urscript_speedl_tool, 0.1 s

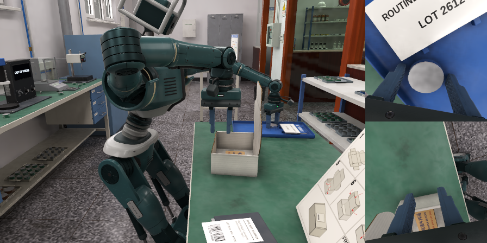R 108 268 785, 0 100 0, -98 0 18, 36. L 468 461 1402, -1 100 -1, -78 -1 -63, 63. Base. Camera 478, -1 30 96, 100 2 0

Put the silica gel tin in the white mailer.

speedl(in_tool([0.000, 0.000, 0.000, 0.00, 0.00, 0.00]), a=5) # right
rq_move(173) # right
speedl(in_tool([-0.005, 0.000, 0.000, 0.00, 0.00, 0.00]), a=5) # left
rq_move(115) # left
set_base([0.000, 0.000, 0.00])
